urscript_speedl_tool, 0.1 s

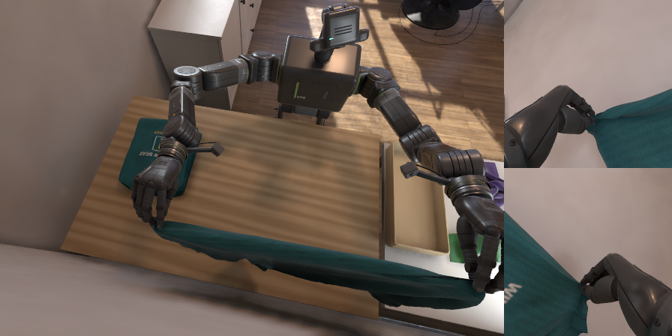R -207 550 121, -15 44 -89, -8 -90 -43, 0, tips 15 40 124, 22 52 126, 2 47 125, -13 47 122, -28 49 110. L 350 445 2, -20 31 -93, 6 95 30, 0, tips 14 -42 124, 21 -55 127, 4 -55 126, -13 -47 121, -28 -49 109. Base. Camera 1070, -1 92 40, 100 1 0

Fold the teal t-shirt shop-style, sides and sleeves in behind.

speedl(in_tool([0.000, 0.000, 0.000, 0.00, 0.00, 0.00]), a=5) # right
rq_move(255) # right
set_thumb([0.000, 0.000, 0.000]) # right
set_index([0.000, 0.000, 0.000]) # right
set_middle([0.000, 0.000, 0.000]) # right
set_ring([0.000, 0.000, 0.000]) # right
set_little([0.000, 0.000, 0.000]) # right
speedl(in_tool([0.000, 0.000, 0.000, 0.00, 0.00, 0.00]), a=5) # left
rq_move(255) # left
set_thumb([0.000, 0.000, 0.000]) # left
set_index([0.000, 0.000, 0.000]) # left
set_middle([0.000, 0.000, 0.000]) # left
set_ring([0.000, 0.000, 0.000]) # left
set_little([0.000, 0.000, 0.000]) # left
set_base([0.000, 0.000, 0.00])
